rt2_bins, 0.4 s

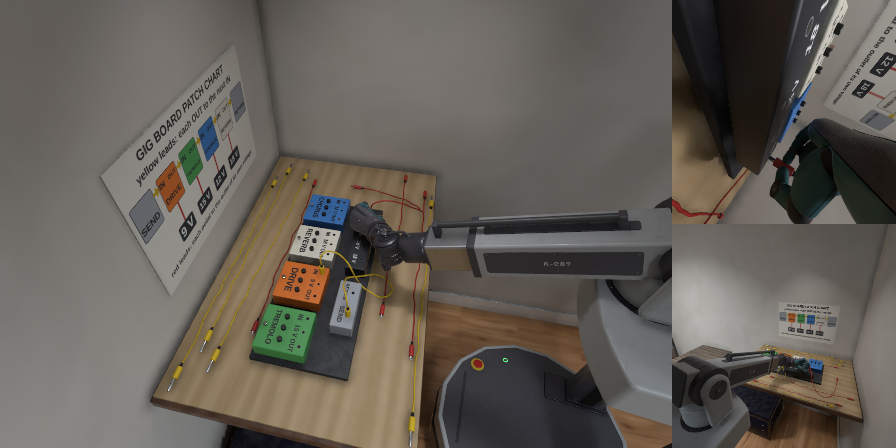R 653 -201 93, -7 -94 -33, 99 -5 -9, 0, tips 19 38 104, 19 58 104, 7 33 70, -8 29 64, -17 31 56. Base. Camera 468 597 902, 24 -65 -72, -94 -34 -1

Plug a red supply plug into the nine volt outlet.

0 128 127 128 128 128 128 255 128 128 128 128 128 128 128 128 128 128 128 128 128 128 128 128 128 128
